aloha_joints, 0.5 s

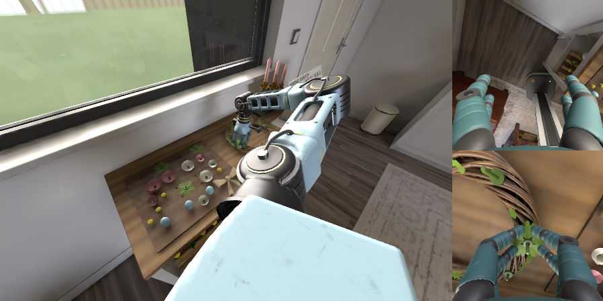R joints 66 113 -93 92 -81 65 75, 237 -639 55, 0 0 -100, 16 99 0, 8, tips 19 -12 131, 19 12 130, -19 24 131, -19 -24 130. L joints 112 35 -99 76 -74 98 -50, 543 198 283, 0 0 -100, 0 -100 0, 112, tips 19 66 131, 19 -66 131, -19 -66 131, -19 66 131. Torso joints 700. Base. Head -67 45. Camera 85 -77 583, 27 -65 -71, -92 -39 0
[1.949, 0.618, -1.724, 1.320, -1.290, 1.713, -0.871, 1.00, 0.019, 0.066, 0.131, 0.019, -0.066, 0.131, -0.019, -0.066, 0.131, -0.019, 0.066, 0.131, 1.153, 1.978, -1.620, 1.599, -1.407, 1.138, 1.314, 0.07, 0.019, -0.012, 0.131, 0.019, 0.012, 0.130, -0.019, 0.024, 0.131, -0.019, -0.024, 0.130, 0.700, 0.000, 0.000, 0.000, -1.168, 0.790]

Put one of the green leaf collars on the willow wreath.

[1.949, 0.617, -1.724, 1.319, -1.290, 1.713, -0.871, 1.00, 0.019, 0.066, 0.131, 0.019, -0.066, 0.131, -0.019, -0.066, 0.131, -0.019, 0.066, 0.131, 1.152, 1.973, -1.624, 1.596, -1.408, 1.130, 1.315, 0.27, 0.019, -0.029, 0.132, 0.019, 0.028, 0.131, -0.019, 0.030, 0.131, -0.019, -0.030, 0.131, 0.700, 0.000, 0.000, 0.000, -1.168, 0.790]
